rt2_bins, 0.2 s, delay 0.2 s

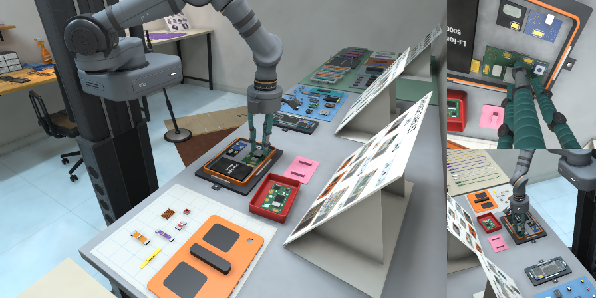R 488 137 43, 0 -1 -100, -86 50 0, 33. Base. Camera 800 -538 488, -48 71 -52, 83 55 -2

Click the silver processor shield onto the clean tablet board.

0 128 128 124 128 128 128 255 128 128 128
